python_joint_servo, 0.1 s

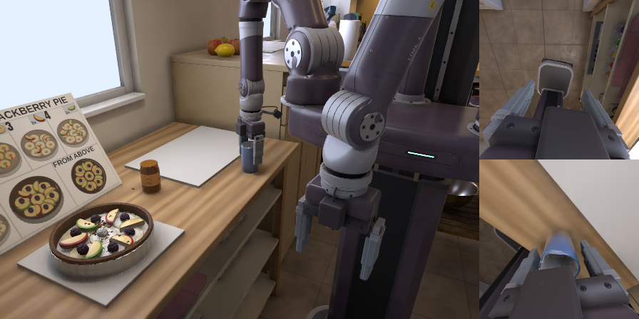R joints 117 32 42 108 0 -3 -91, -61 -430 54, 0 0 -100, -45 -89 0, 82. L joints -33 19 42 96 0 23 33, 349 2 143, 0 0 -100, 0 -100 0, 94. Torso joints 783. Base. Camera 781 128 502, -74 -53 -42, -58 81 0
right.servo_j([2.039, 0.561, 0.734, 1.893, 0.008, -0.047, -1.580])
right.gripper.move(0.082)
left.servo_j([-0.570, 0.326, 0.739, 1.678, 0.002, 0.398, 0.568])
left.gripper.move(0.094)
torso.move(0.783)
base.move(0.000, 0.000, 0.000)

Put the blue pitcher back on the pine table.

right.servo_j([2.039, 0.534, 0.727, 1.915, 0.010, -0.034, -1.581])
left.servo_j([-0.569, 0.326, 0.739, 1.678, 0.003, 0.397, 0.567])
